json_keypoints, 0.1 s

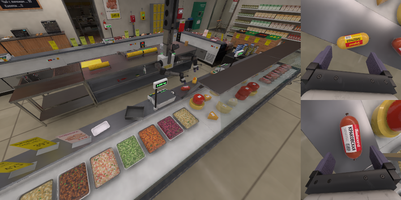R 612 -42 145, 40 27 -88, 90 -31 31, 94. L 525 340 237, 42 10 -90, 23 -97 0, 94. Base. Camera 1617 -1359 1257, -60 37 -71, 52 85 0
{"right": {"points": [564.0, -74.8, 250.1, 560.6, -24.2, 127.4, 662.9, -60.0, 162.7]}, "left": {"points": [473.6, 328.3, 344.8, 537.6, 284.5, 236.9, 511.4, 395.5, 236.6]}, "base": [0.0, 0.0, 0.000]}

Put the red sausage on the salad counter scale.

{"right": {"points": [571.7, -70.4, 233.1, 568.3, -20.1, 110.2, 670.6, -55.7, 145.8]}, "left": {"points": [473.7, 328.3, 344.5, 537.8, 284.4, 236.7, 511.6, 395.4, 236.4]}}
